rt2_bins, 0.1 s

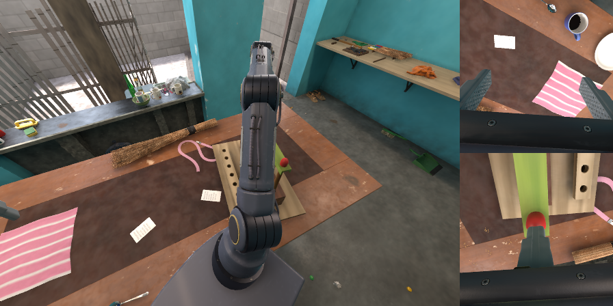R 390 -662 366, 1 -1 -100, 56 83 0, 0. L 407 184 517, 0 0 -100, 0 100 0, 110. Base. Head -49 50. Camera 23 -60 829, 42 -48 -77, -76 -66 0

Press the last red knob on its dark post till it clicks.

0 133 137 137 127 128 128 162 128 129 128 128 128 128 0 128 128 128 128 128
